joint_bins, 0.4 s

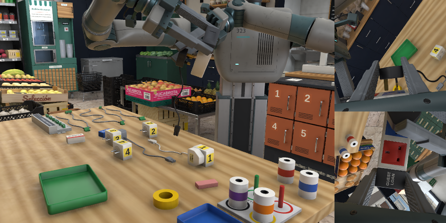R joints 87 53 -68 85 -38 85 170, 596 -214 359, -19 84 -50, -65 27 71, 55. L joints 84 -3 -76 117 -146 77 20, 510 -297 325, 54 -71 -45, -76 -18 -62, 47. Torso joints 712. Camera 1394 -271 364, -97 -6 -23, -6 100 0

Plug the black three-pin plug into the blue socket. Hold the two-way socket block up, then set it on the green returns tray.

128 128 128 129 128 127 128 90 128 128 128 129 128 128 128 74 128
